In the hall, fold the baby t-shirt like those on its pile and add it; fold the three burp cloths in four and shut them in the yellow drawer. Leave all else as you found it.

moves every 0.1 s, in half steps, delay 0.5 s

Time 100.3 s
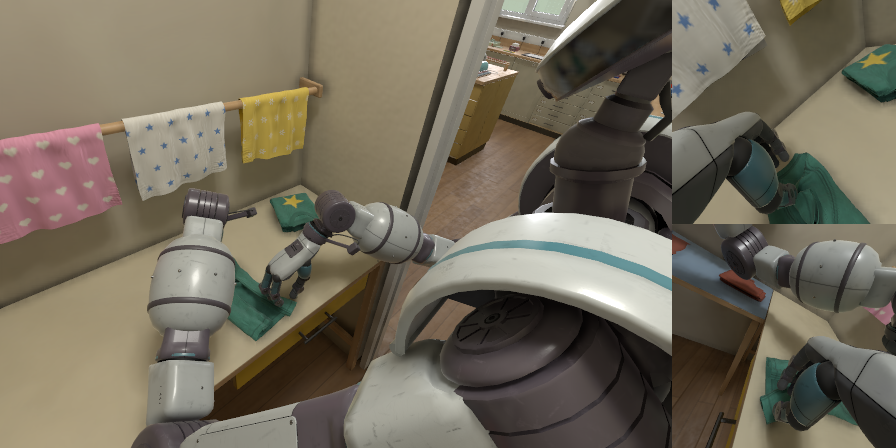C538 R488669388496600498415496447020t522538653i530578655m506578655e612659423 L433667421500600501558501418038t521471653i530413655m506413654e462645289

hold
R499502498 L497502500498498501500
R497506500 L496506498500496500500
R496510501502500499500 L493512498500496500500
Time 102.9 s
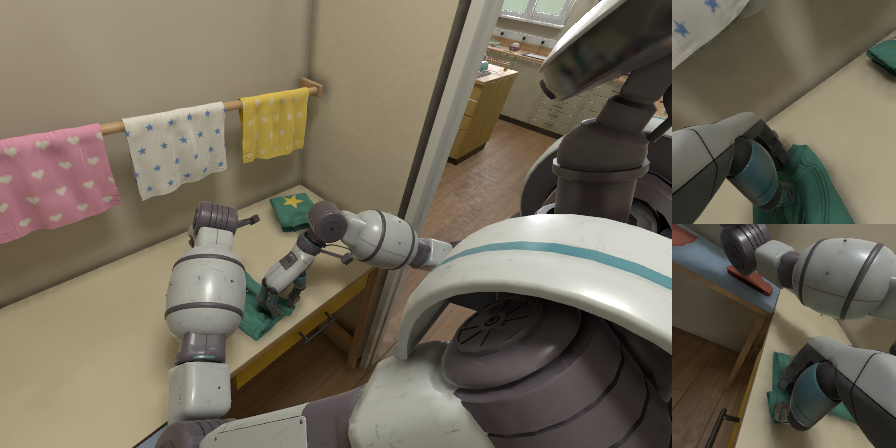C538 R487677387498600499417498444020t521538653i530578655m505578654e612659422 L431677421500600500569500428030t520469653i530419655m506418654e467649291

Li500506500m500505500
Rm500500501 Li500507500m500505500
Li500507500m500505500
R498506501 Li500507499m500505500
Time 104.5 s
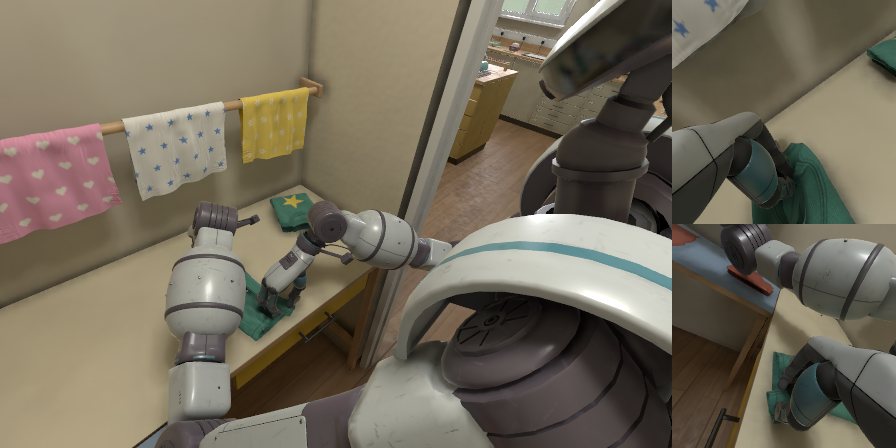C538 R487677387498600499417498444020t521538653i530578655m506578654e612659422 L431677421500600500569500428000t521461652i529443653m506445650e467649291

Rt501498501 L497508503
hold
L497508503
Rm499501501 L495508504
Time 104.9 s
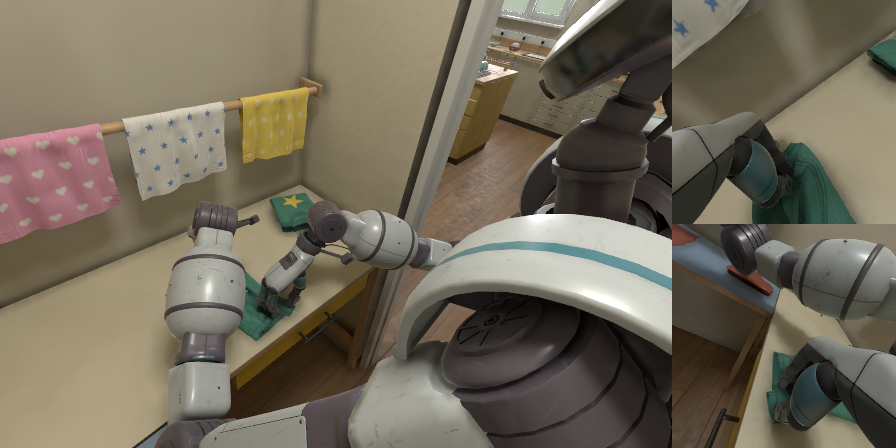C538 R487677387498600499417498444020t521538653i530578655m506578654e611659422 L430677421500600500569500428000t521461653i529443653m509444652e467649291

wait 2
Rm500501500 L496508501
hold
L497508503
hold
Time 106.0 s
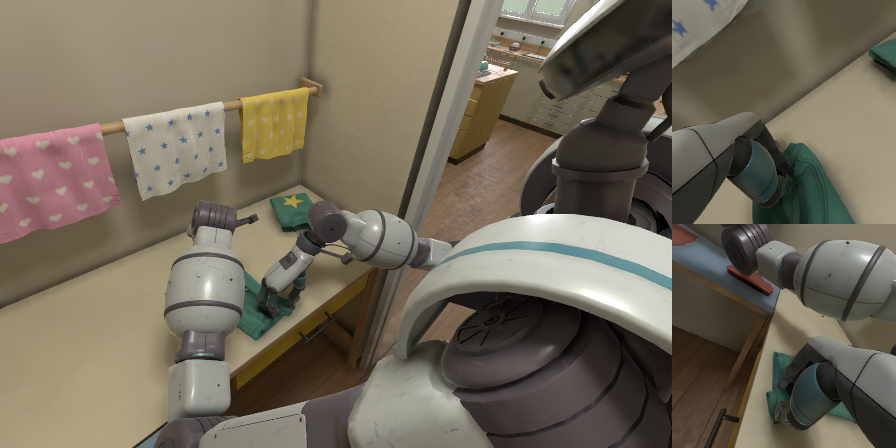C538 R487677387498600499417498444020t521538653i530578655m506579654e611659422 L430677422500600500569500428000t521461653i529443653m509444652e467649292

L497502500499500498500t502483495i500498500m497491501
Rm500500501 L497496500497500497500t500505500i500477502m497474503
L498492501t500513501i500474502m499470504
L498490501497500497500t500519502i500476500m499478501
L500492500497500497500t500511501i500486499m499489500
L500494500497500497500t500503500i500495499
Rt501499500m499500500 L500498500496500498500m500499500e491490505
L500498500496500498500
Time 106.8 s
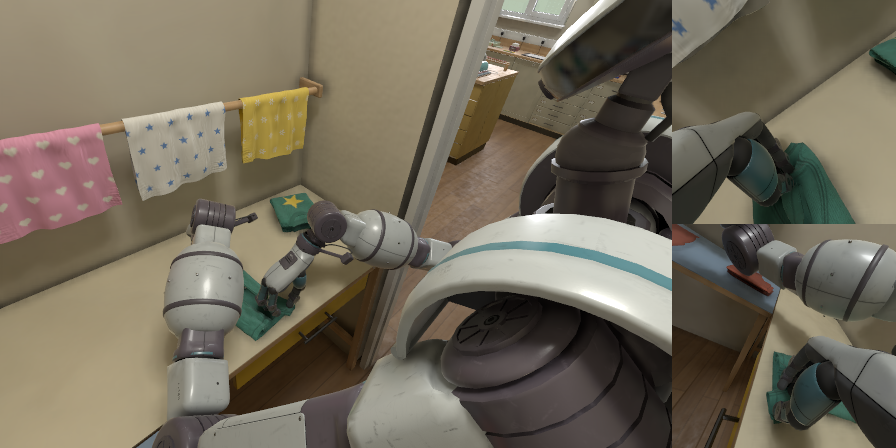C538 R487677387498600499417498444020t522538653i530578655m506579655e611659422 L429676422501600498569498428009t522458652i530430655m507428654e466648293

L500498500497500497500
Rm500501500 L502500499496500495500
L502500499496500495500
Rt500499500
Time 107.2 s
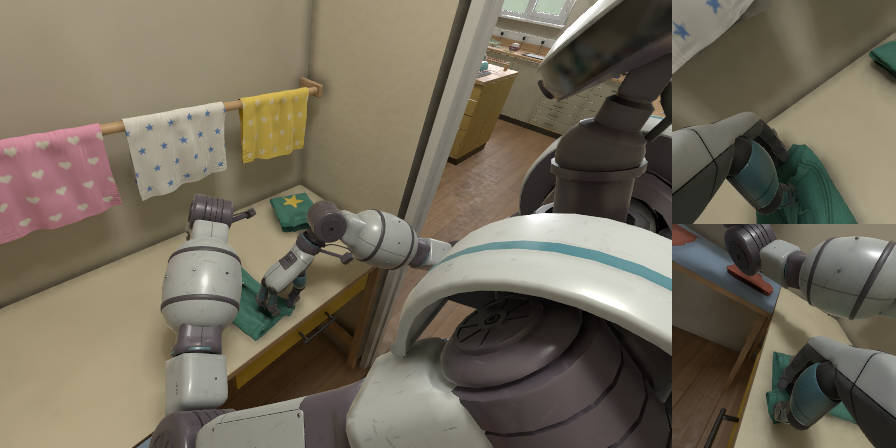C538 R487677387498600499417498444020t522538654i530578655m506578655e611659422 L430675422503600497569495428041t521473653i530412654m506412654e465647294

L502502499497500497500
L502500499497500497500
L502500499497500497500
L500502500
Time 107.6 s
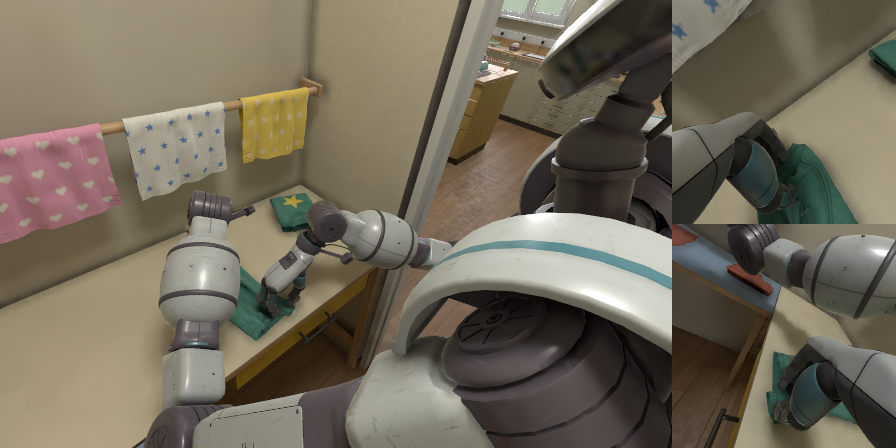C538 R487677387498600499417498444020t522538653i530578655m505578655e611659422 L430674422505600494569492428040t522472653i530412654m506412654e464646296

L500506500
L500510500
L502514499
L500512500
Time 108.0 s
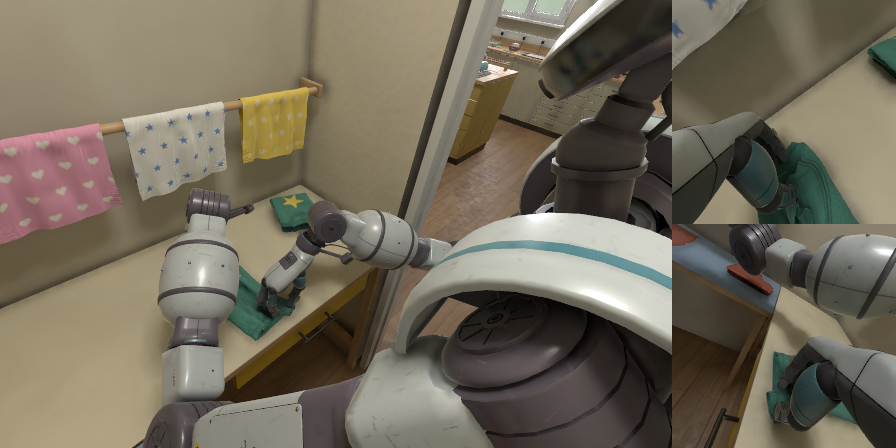C538 R487677387498600499417498444020t522538653i530578655m506578654e612659422 L430674421508599492569489428040t522472653i530412654m506412654e464645296

L500510500
L500506500
hold
Rt500499501
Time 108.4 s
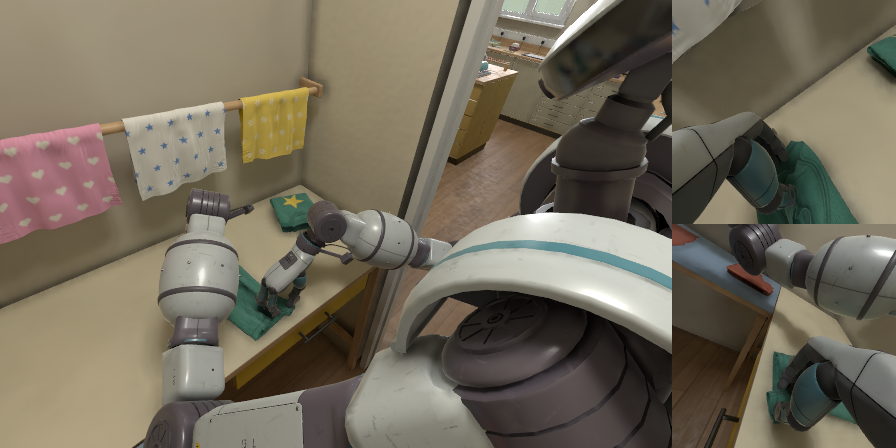C538 R487677387498600499417498444020t521538653i530578655m506578654e612659422 L430676421508599492569488428040t522472653i530412654m506412654e465646296

hold
Rm501501500 Lt500499500m500501500
L500504500499500498500t500495500i500503500m500505500
L502506499
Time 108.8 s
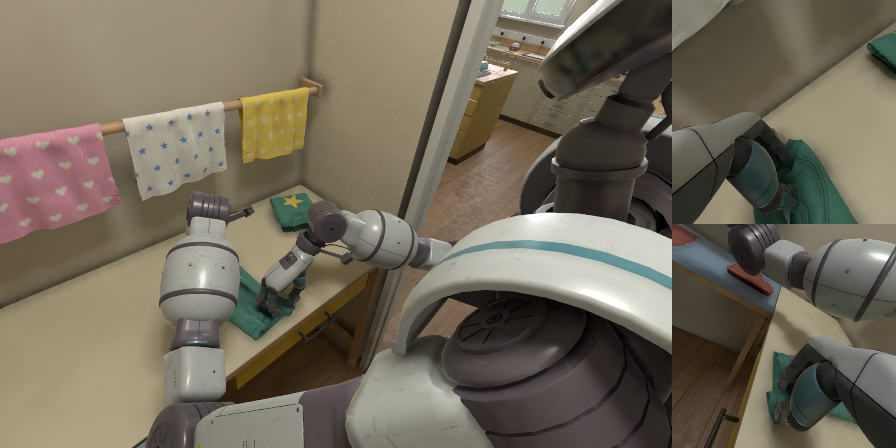C538 R487677387498600499417498444020t521538653i530578655m506578654e612659422 L431677421508599492569488428040t522472653i530412654m506412654e465646296

L503506497497500497500t500496500i500503500m500505500
Lt500496500i500503500m500505500
Rm499500500 L503506497496500498500m500505500
Lt500497500i500503501m500505500
L502506496497500497500t500496500m500505500
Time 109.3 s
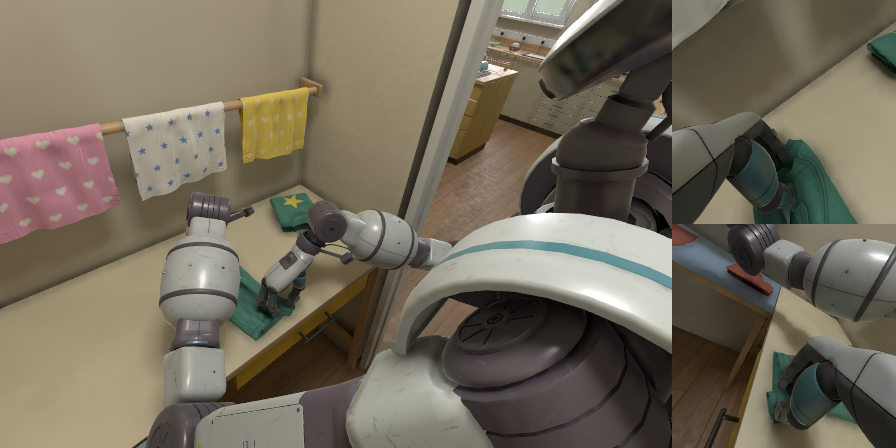C538 R487677387498600499417498444020t521538654i530578655m506579654e611659422 L431677421508599491569488428033t522469653i530414654m506416654e465646296

Rt500498500m500500501 L502506496497500497500i500503500m500505500
L502508496t500496500i500505500m500505500
L503508497496500498500t500496500i500505500m500505500
L503508497t499496500m500505500
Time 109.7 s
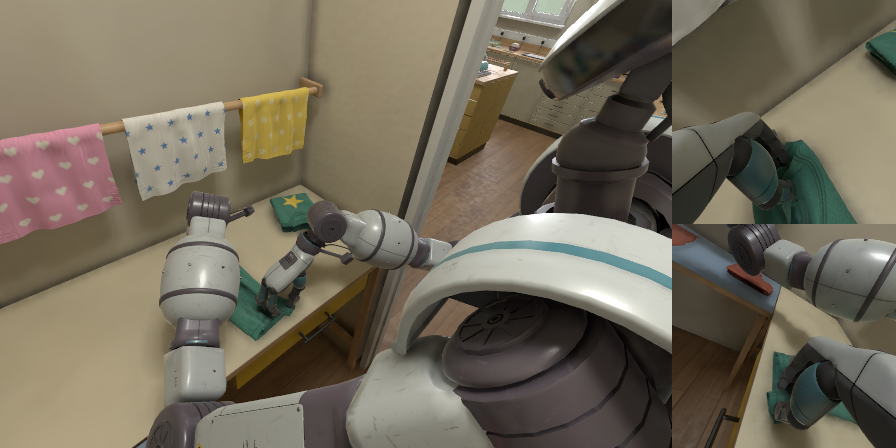C538 R487677387498600499417498444020t521538654i530578655m506579654e611659422 L431677421509599490568486428025t522465653i529417654m506421654e465646297

L503508497497500497500t499496500i500504500m500505500
L502508496497500497500t500495500i500504500m500505500
Rm500501500 L502508496496500498500t500495500m500505500
Rt501499500 L502508496496500498500t500494500i500504501m500506500
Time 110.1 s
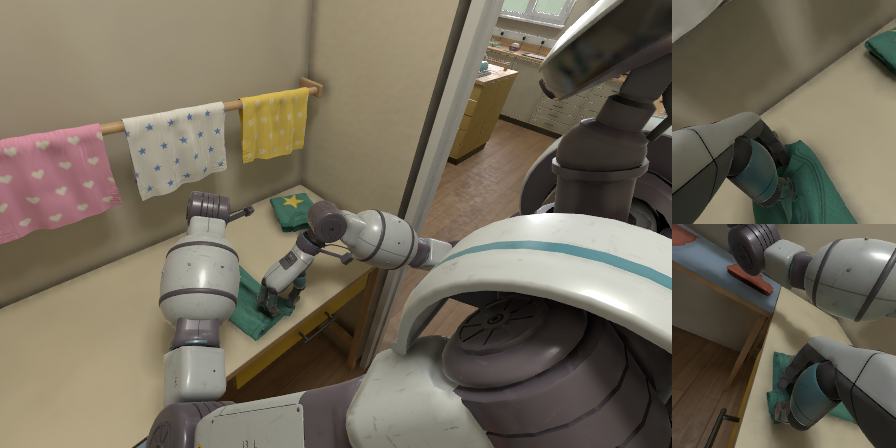C538 R487677387498600499417498444020t521538653i530578655m506578655e611659422 L432677420511599489568485429015t522461653i529423654m506427655e465646297

L502508496497500497500t500493499m500506499
L502508496497500497500t500493499i500504500m500506499
Lt500497499i501507500
Li501505500m500502499
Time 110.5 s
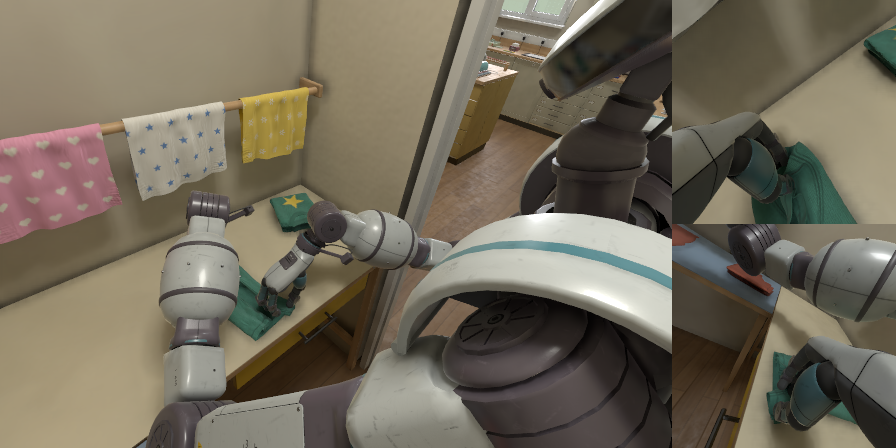C538 R487677387498600499417498444020t521538653i530578655m506578655e612659422 L432677419512599488568483429007t521458654i529428654m506432655e465646297

Lt502481495i500510496m500507497
Rt501499501 Lt504466488i499517491m501512494
Lt505456480i498524487m502515491
hold
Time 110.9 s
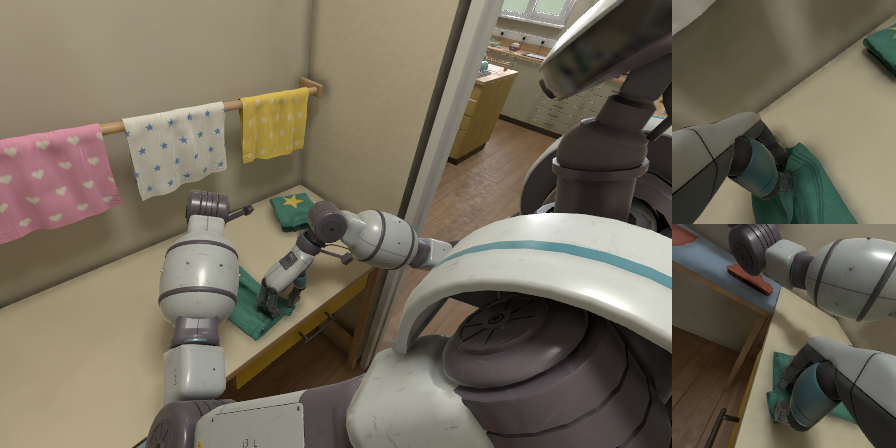C538 R487677387498600499417498444020t521538653i530578655m506578655e612659422 L433677419513598487568482429002t521457654i530432656m506436656e465646297

hold
Lm504513494
hold
hold
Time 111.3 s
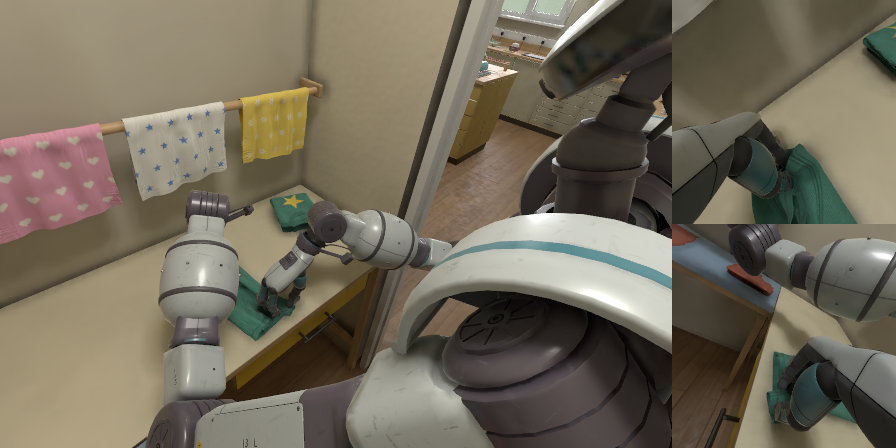C538 R487677387498600499417498444020t521538653i530578655m506578655e612659422 L433677419513598487568481429000t521455654i531434655m505437655e465646297

L500504500501500502500t504459481m503513493
L500500500503498503500
L498494501504496505500m503512493
L498486501507496508500
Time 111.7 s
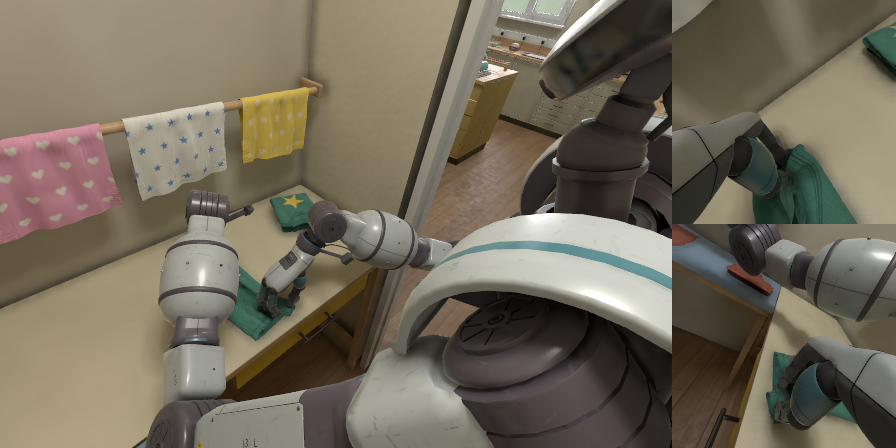C538 R487677387498600499417498444020t521538653i530578655m506578655e611659422 L433677419513598487568481429000t522454654i531434655m504440655e465646297

L498482504508496509500
L497484505508496509500
L494484508508494509500
L491486511507492508500
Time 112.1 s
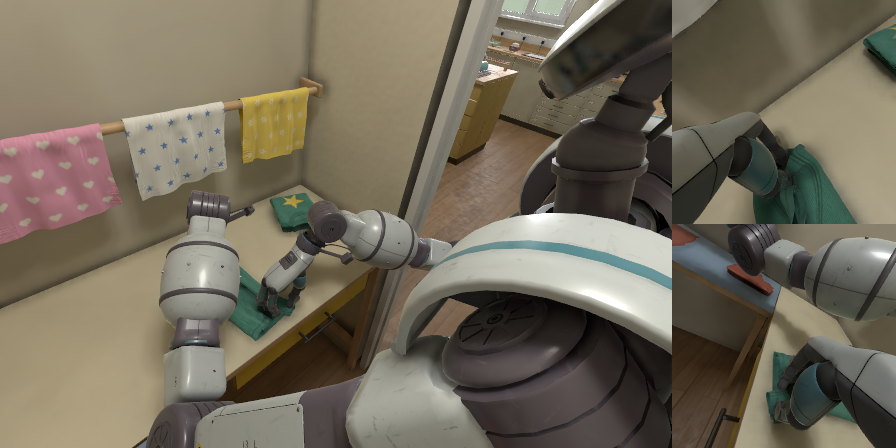C538 R487677387498600499417498444020t521538653i530578655m506578655e611659422 L433677419512599488569484430000t522454654i531434655m504441654e465646296

L491488514507492508500
L489490515507492508500
L489492515505492506500
Rt500498500 L491494511504494505500
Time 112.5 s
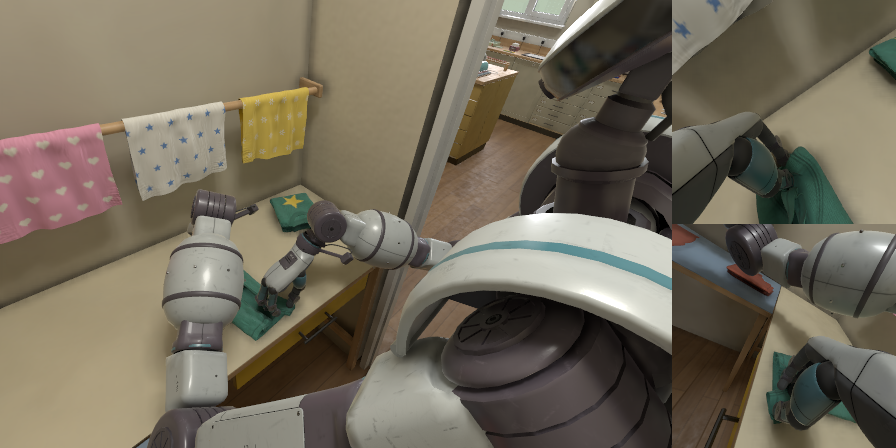C538 R487677387498600499417498444020t522538653i530578655m506578655e611659422 L432673420505600495572492431000t522453654i531433655m504441654e466647295

L494498505
L497502503
hold
hold
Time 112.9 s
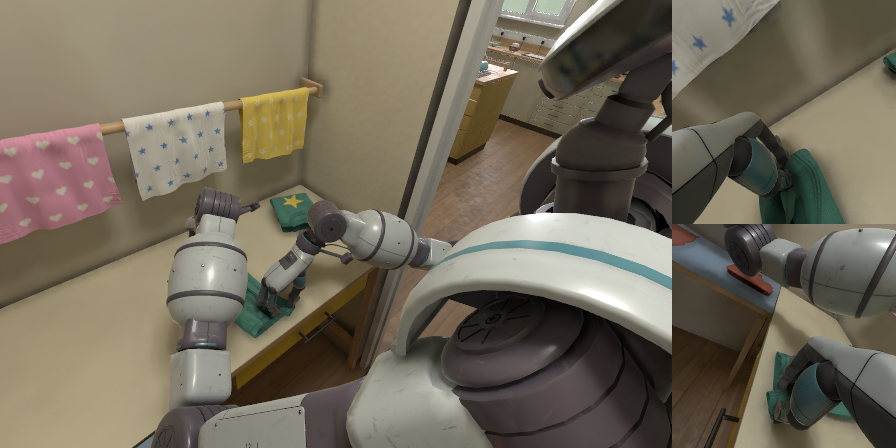C538 R487677387498600499417498444020t522538653i530578655m506578655e611659422 L430670423501600499577499436000t522453654i531433655m504441654e467648296

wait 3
Rm500500499
Rt500499500
hold
Rm500500501
hold
R500502500t500494501i500505500m500505501
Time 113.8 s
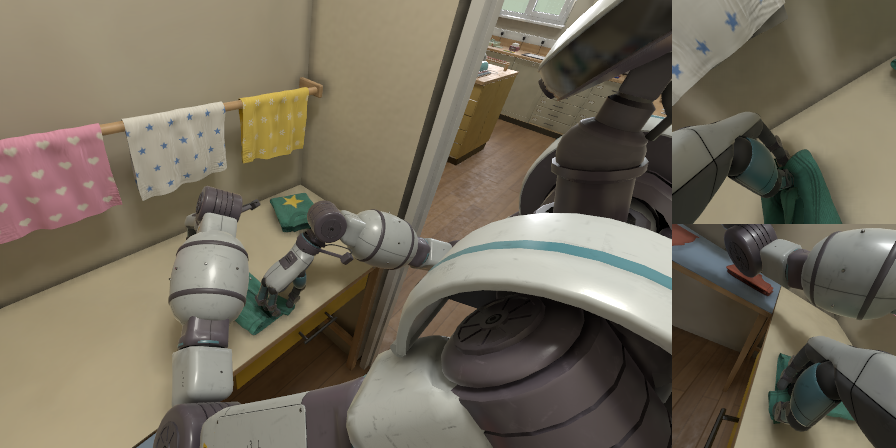C538 R487677387498600499417498444020t522538653i530578655m506578654e612659422 L429670424500600500577500436000t522453654i531433655m504441654e467648297

R500498500t500489501i500508500m500510501
R500492503t500484500i500511500m500515500
R500484503498502501500t500484500i500508500m500514500
R501476504498504501500t500492500i500505500m500505500e499502498
R504472505498504501500t500501500m500499500
R504470507498506501500t500504500
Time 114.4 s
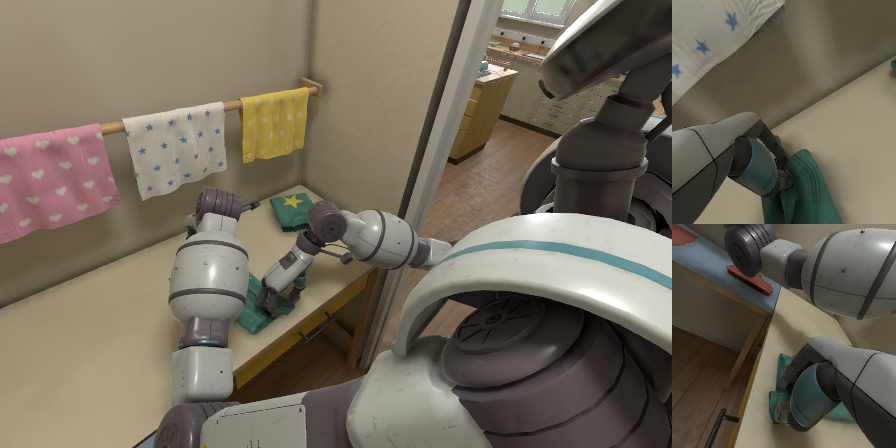C538 R487677387498600499417498444028t521534653i530582655m506582655e611659422 L429670424500600500577500437000t522453654i531433655m504441654e467648297

R503472513498512501500t500504500m500498500
R506474522500518503500
R509476535500524503500
R511478549500528503500
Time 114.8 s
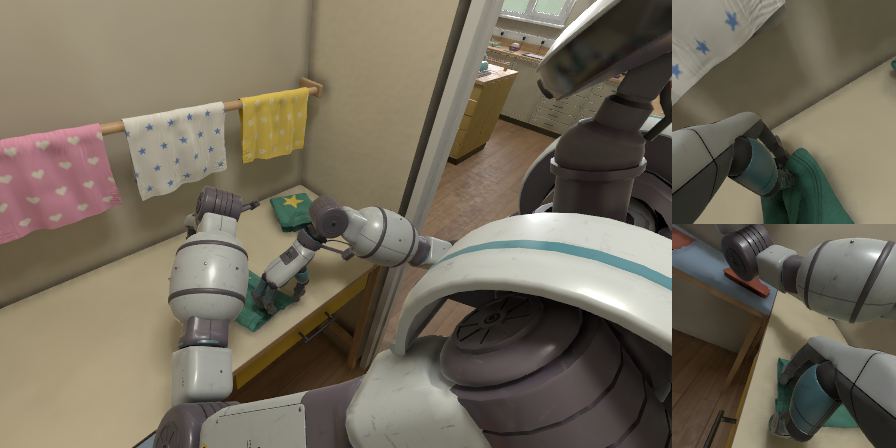C538 R487672388498600498416497446050t521521653i530590655m506593655e611659422 L429670424500600500577500437000t522453654i531433655m504441654e467648297

R512480559500528503500 L500500500
R511482567500528503500
R511482573500530503500
R508488573500530503500
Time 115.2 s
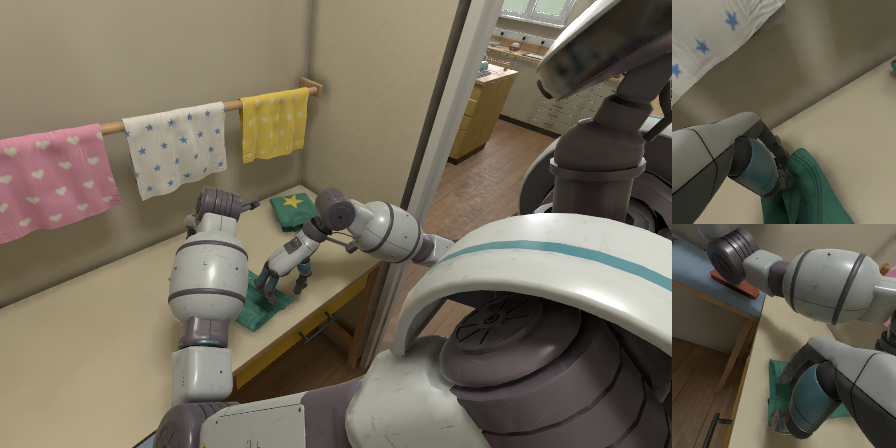C538 R488666392496600498410495457046t521525653i530591655m506591655e614659422 L429670424500600500577500437000t522453654i531433655m504441654e467648297

R507490571500528503500e520500496
R504494568500530503500
R501494565500534503500
R497496564501536502500
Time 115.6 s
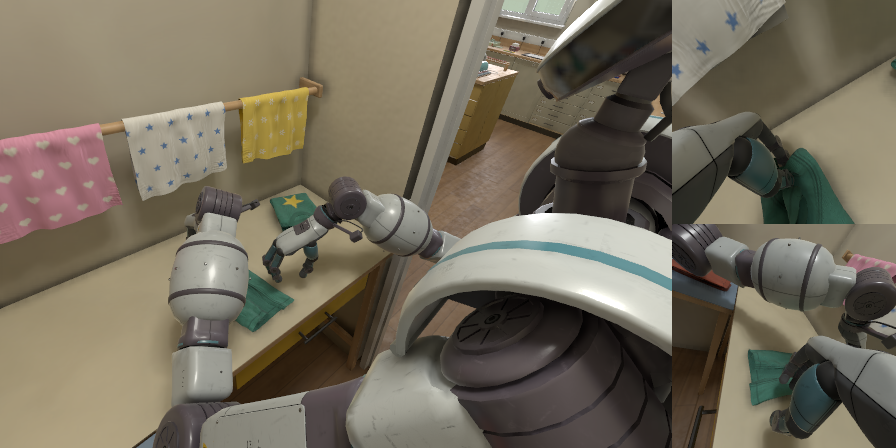C538 R490662406493600499403493477046t521525653i530591655m506591655e620658424 L429670424500600500577500436000t522453654i531433655m504441654e467648297

R493496562503536503500
R489498563503538503500
R489500563503538503500
R487498562503534503500
